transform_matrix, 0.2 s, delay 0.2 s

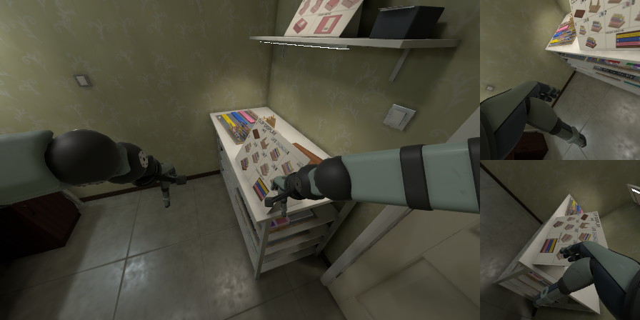R 437 -165 218, 0 0 -100, 100 0 0, 81, tips 13 -10 103, 18 89 104, 3 90 105, -11 90 102. L 466 149 274, 0 0 -100, -100 0 0, 81, tips 13 10 103, 18 -89 104, 3 -89 105, -11 -90 102. Base. Head -7 38. Camera 139 -8 620, 78 -9 -62, -12 -99 0
right matrix: 0.000 1.000 -0.002 0.437 1.000 0.000 -0.002 -0.165 -0.002 -0.002 -1.000 0.218; gripper: 0.081; thumb: 0.013 -0.010 0.103; index: 0.018 0.089 0.104; middle: 0.003 0.090 0.105; ring: -0.011 0.090 0.102
left matrix: 0.000 -1.000 -0.001 0.466 -1.000 0.000 -0.002 0.149 0.002 0.001 -1.000 0.274; gripper: 0.081; thumb: 0.013 0.010 0.103; index: 0.018 -0.089 0.104; middle: 0.003 -0.089 0.105; ring: -0.011 -0.090 0.102
base: 0.000 0.000 0.000
head: -0.118 0.662

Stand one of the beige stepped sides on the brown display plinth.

right matrix: 0.000 1.000 -0.002 0.437 1.000 0.000 -0.001 -0.165 -0.001 -0.002 -1.000 0.217
left matrix: 0.000 -1.000 -0.002 0.467 -1.000 0.000 -0.001 0.149 0.001 0.002 -1.000 0.274
base: 0.011 0.073 0.019
